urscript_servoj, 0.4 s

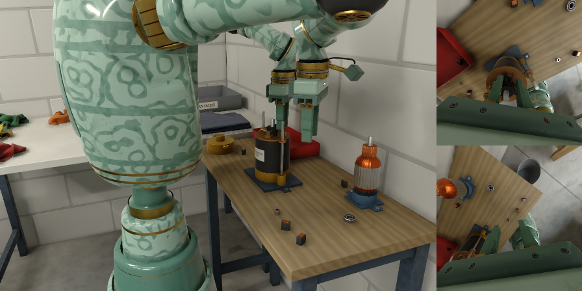R joints 110 66 -116 136 -122 93 -91, 327 -263 1010, 0 -1 -100, -73 -69 1, 39. L joints 96 6 -107 96 115 -87 68, 395 -25 959, -1 0 -100, -73 -68 1, 27. Torso joints 378. Base. Camera -77 -857 1243, 29 89 -34, 94 -33 -4
servoj([1.9214, 1.1433, -2.0206, 2.3793, -2.1353, 1.6224, -1.5925]) # right
rq_move(163) # right
servoj([1.6743, 0.1131, -1.8718, 1.6786, 2.0017, -1.5125, 1.1853]) # left
rq_move(193) # left
set_torso([0.378])
set_base([0.000, 0.000, 0.0000])

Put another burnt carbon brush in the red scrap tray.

servoj([1.6521, 0.1106, -1.8820, 1.6666, 1.9768, -1.4987, 1.1843]) # left
set_base([0.000, 0.000, 0.0005])
